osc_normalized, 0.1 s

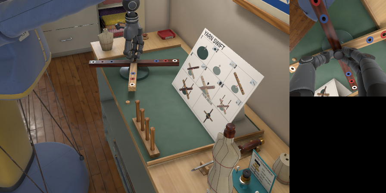R 581 139 111, 0 0 -100, 37 93 0, 21, tips 0 -22 176, 15 20 178, -15 21 178. Camera 759 -1192 862, -8 80 -60, 100 8 -2

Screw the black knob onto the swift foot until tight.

[-0.004, 0.000, -0.004, 0.002, 0.005, -0.196, 0.93, 0.000, -0.032, 0.010, 0.000, 0.019, 0.006, 0.000, 0.032, 0.012]
